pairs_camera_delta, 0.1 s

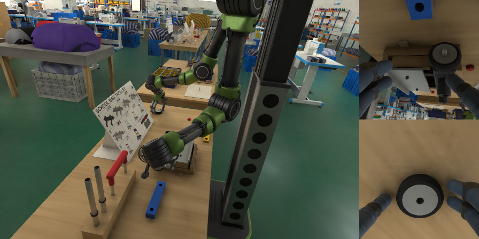R -151 -62 1463, -8 88 47, -65 31 -69, 70, tips 0 -44 146, 12 43 147, -12 43 146. L -71 174 835, 27 41 87, -90 -22 38, 67, tips 0 43 145, 12 -42 147, -12 -42 147. Base. Camera 685, 7 -87 -49

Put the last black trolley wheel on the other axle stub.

R: position x=+0 y=+0 z=+0 grip=-9 thumb thumb_x=+0 thumb_y=+5 thumb_z=+0 index index_x=+0 index_y=-5 index_z=+0 middle middle_x=+0 middle_y=-5 middle_z=+0 | L: position x=+0 y=+0 z=+0 grip=+1 thumb thumb_x=+0 thumb_y=+0 thumb_z=+0 index index_x=+0 index_y=+0 index_z=+0
